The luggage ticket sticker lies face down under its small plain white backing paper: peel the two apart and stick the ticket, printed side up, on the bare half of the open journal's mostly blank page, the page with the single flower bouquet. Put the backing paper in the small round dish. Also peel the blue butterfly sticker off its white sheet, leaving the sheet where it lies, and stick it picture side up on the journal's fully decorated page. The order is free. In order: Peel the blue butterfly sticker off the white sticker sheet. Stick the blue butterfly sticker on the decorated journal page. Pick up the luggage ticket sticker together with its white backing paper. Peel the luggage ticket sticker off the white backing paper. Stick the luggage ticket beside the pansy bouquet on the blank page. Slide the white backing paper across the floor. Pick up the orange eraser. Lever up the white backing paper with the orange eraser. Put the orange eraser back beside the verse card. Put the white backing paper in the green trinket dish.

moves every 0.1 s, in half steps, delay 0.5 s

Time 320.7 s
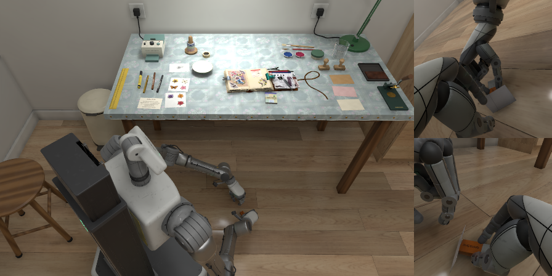C548 R553909461477587543585497552007t516533634i517565635m507548567r489547560e511831353 L541897476506600494427508568012t515470634i517430635m507453581r489457571e444808496

Rt503528489 L509498487
Rt503528489 L507498486
Rt503528490 L507500486
Rt503528490 L509498487
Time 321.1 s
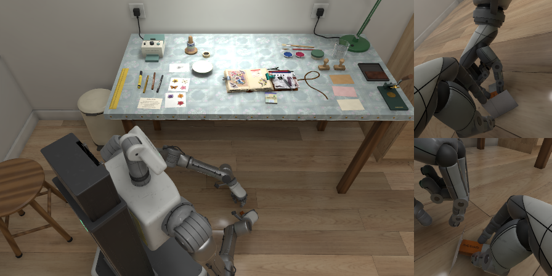C548 R553909461477587543585497552007t516533634i517565635m507548567r489547560e511831353 L543897474506600494427508568012t515470634i516429635m507453581r489457571e446808494

Rt503528490 L511498488
Rt503528489 L508498488
Rt503528489 L507498490
Rt503528489
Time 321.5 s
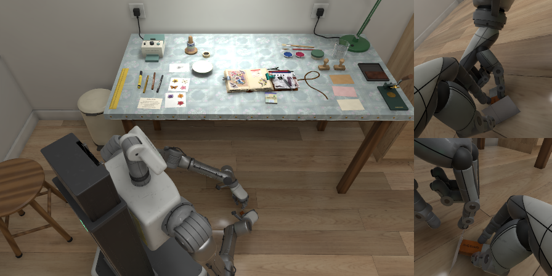C548 R553909461477587543585497552007t516533634i517565635m507548567r489547560e511831353 L544897471506600494427508568012t515469634i516429635m507453581r489457571e448808493

Rt503528489
Rt503528489
Rt503528490
Rt503528490 L498500499
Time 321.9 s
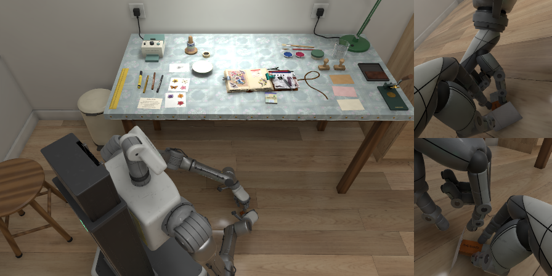C548 R553909461477587543585497552007t516533634i517565635m507548567r489547560e511831353 L546897468506600494427508568012t515469634i516429635m507453581r489457571e450808491

Rt503528490 L498504499
Rt503528489 L498512499
Rt503528489 L499516502
Rt503528489 L499520502
Rt503528489 L498518499
Rt502528489 L498518499
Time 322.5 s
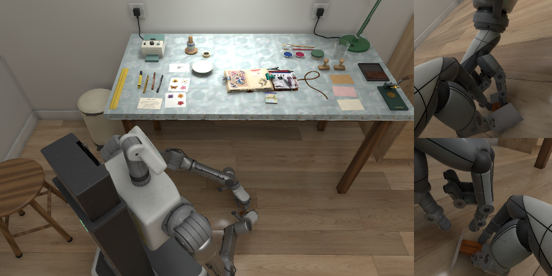C548 R553909461477587543585497552007t516533634i517565635m507548567r489547560e511831353 L547897468506600494427508568012t515469634i516429635m507453581r489457571e450808490

Rt502528490 L498514499
Rt502528490 L499512502
Rt502528490 L499510502
Rt502528489 L500508500
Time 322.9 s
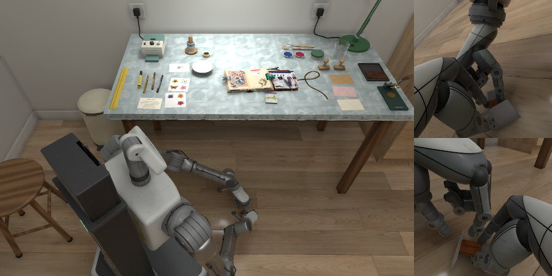C548 R553909461477587543585497552007t516533634i517565635m507548567r489547560e511831353 L547901468506600494427508568012t515469634i516429635m507453581r489457571e452809487

Rt502528489
Rt502528489
Rt502528489
Rt502528489
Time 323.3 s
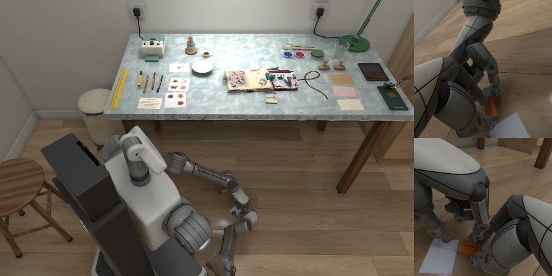C548 R553909461477587543585497552007t516533634i517565635m507548567r489547560e511831353 L546905468506600494427508568012t515469634i516429635m507453581r489457571e454809484

Rt502528490 Lt500498500i500502500
Rt502528490 Lt501494500i501505500
Rt502528490i506470486
Rt502528489 Lt501495500i501505500
